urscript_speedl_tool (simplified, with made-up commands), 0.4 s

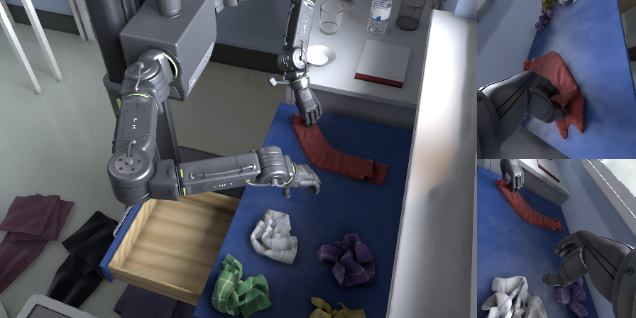R 121 966 699, 0 100 1, 86 0 52, 45, tips 13 11 104, 18 68 105, 4 68 105, -10 68 102, -23 69 92. L 185 1094 1066, 13 99 4, -36 1 93, 22, tips 13 -22 105, 17 -59 105, 4 -53 105, -11 -51 102, -23 -54 92. Base. Camera 1217, -2 77 64, 100 3 0

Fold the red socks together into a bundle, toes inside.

right: speedl(in_tool([0.000, 0.000, 0.000, 0.00, 0.00, 0.00]), a=5)
right: rq_move(112)
right: set_thumb([0.000, 0.000, 0.000])
right: set_index([0.000, 0.000, 0.000])
right: set_middle([0.000, 0.000, 0.000])
right: set_ring([0.000, 0.000, 0.000])
right: set_little([0.000, 0.000, 0.000])
left: speedl(in_tool([0.002, -0.009, 0.000, 0.00, 0.00, 0.00]), a=5)
left: rq_move(225)
left: set_thumb([0.000, -0.013, 0.000])
left: set_index([0.001, 0.010, 0.002])
left: set_middle([0.000, 0.013, 0.000])
left: set_ring([0.000, 0.017, 0.000])
left: set_little([0.000, 0.015, 0.000])
set_base([0.000, 0.000, 0.000])
